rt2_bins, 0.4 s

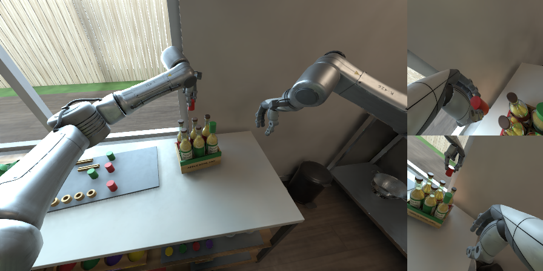R 605 -221 1132, 0 0 -100, 98 18 0, 35, tips 14 25 134, 26 76 136, 7 77 135, -11 44 71. L 816 67 1128, -1 0 -100, -98 21 1, 26, tips 15 -28 134, 26 -69 136, 6 -70 135, -11 -47 60. Base. Camera 142 -1 1487, 76 1 -65, 1 -100 0

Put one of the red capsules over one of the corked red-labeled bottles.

0 128 128 128 128 128 128 169 128 128 128 128 128 128 128 128 128 128 128 128 114 75 131 129 128 119 229 128 128 128 128 128 128 128 128 128 128 128 128 128 128 128
